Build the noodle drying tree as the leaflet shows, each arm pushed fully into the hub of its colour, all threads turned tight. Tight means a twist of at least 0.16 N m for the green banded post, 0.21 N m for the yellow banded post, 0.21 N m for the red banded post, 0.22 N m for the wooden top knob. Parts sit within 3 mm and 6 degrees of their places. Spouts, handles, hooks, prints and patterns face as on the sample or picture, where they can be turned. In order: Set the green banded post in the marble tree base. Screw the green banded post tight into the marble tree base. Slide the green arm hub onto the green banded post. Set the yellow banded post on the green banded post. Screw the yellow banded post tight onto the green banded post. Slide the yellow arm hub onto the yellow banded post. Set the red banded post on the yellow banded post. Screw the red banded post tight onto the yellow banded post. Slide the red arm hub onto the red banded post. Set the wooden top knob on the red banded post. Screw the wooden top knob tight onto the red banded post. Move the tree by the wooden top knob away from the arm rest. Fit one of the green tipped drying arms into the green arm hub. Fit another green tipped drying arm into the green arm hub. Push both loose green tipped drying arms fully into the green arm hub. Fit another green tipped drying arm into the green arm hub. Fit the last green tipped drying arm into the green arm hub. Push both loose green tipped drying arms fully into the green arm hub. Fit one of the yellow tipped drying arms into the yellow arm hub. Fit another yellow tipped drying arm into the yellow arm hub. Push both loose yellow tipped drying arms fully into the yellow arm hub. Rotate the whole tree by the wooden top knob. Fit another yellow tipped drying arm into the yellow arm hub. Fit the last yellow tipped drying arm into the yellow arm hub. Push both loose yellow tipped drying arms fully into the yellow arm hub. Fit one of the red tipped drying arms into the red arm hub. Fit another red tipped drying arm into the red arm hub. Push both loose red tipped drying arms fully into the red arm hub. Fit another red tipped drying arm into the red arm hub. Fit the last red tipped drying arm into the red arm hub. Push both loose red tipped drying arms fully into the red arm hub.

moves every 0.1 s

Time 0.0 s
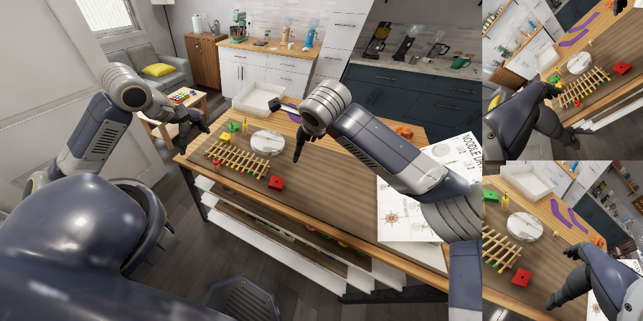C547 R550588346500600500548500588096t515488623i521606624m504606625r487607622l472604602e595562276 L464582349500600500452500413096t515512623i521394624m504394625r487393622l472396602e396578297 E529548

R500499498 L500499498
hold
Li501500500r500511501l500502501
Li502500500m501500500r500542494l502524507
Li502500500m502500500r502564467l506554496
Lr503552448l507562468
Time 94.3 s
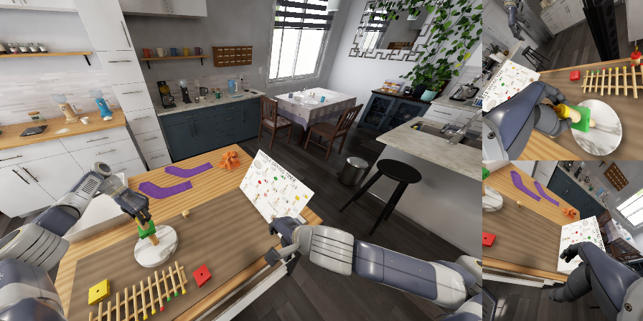C537 R531627310500600500474500597070t515505625i524590626m506589625r490540566l478539560e614592271 L397646344501600499405501531023t516473624i525436626m506435625r490457556l478458550e393585284 E500537

L501499498501485500500t500501500i500499500m500499500
L501499498501474500500t500502500i500498500m500498500
L501500498500461500500t501503500i500497500m500496500e483518460
L500500498500451500500t501504500i500495500m500495500
L500499498500447500500t500505500i500493500m500495500r500501502l500501501e488522445
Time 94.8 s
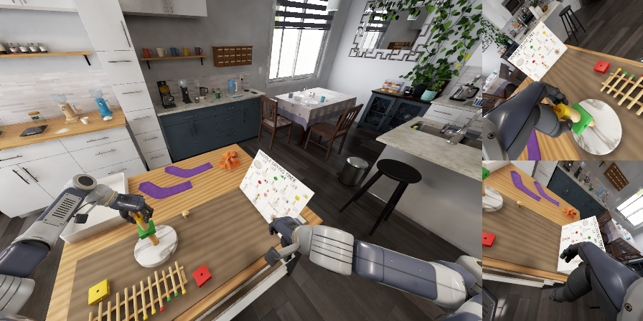C537 R531627310500600500474500597070t515505625i524590626m506589625r490540566l478539560e614592270 L397646344500600500406500465032t516478625i525431626m506430625r490457556l478458550e385593266 E500537

L501499498500446500500t499503500i499495499r500502506l501502505
L502499498500446500500t499501500m500498500r500502505l501503505
L503499499500448500500r500502504l501501506e509524464
L503499500500450500500r500502504e519533476
L502499500500452500500l500500503
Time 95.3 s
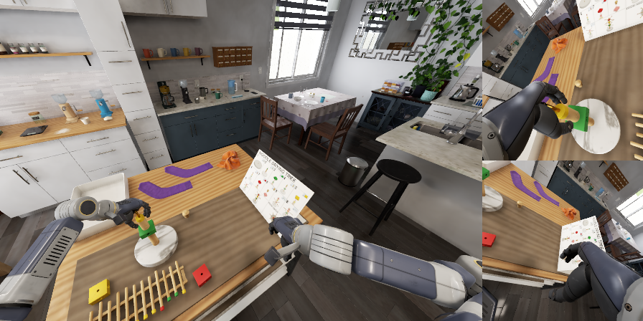C536 R531626310500600500474500597070t515505625i524590626m506589625r490540566l478539560e614592271 L398646344500600499478499403038t515480625i524427625m506427625r490461563l479461558e388606244 E500537

L500499500500452500500r500500502
L500499499500451500500r500500502l500500501
L501499499500450500500l501500501
L500500499500448501500r500499501
L500500499499446501500r500499501
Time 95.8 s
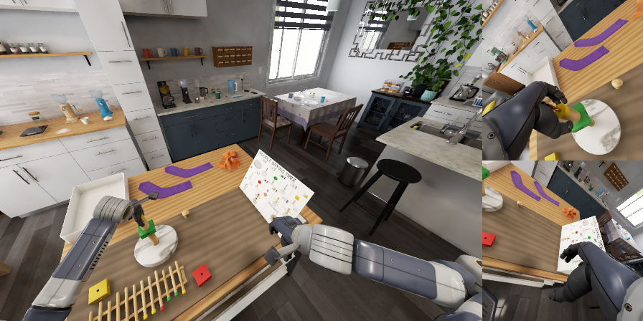C536 R531626310500600500474500597070t515505625i524590626m506589625r490540566l478539560e614592271 L398646344501600501566500425038t515480625i524427625m506427625r490460565l479461559e398617248 E500537

L500500499499445501500e515501545
L501500499499449501500
L501500498499459501500
L501500498499474500500t500494500i500504500m500505500
hold
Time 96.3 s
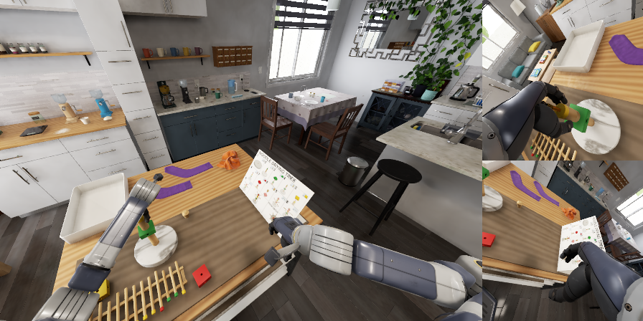C537 R531627310500600500474500597070t515505625i524590626m506589625r490540566l478539560e614592270 L398646344500600501599500487033t515477625i524429625m506430625r490460566l479461559e405617266 E500537

L500499498499500500500t500494500i500504500
L500499498499503500500t500495500i500504500m500505500
L500500498500508500500t499495500i500504500m500505500e495499495
L500500499500519500500t499500500i500504500m501500500
L500500499500532500500t500496499i500501500m500501499
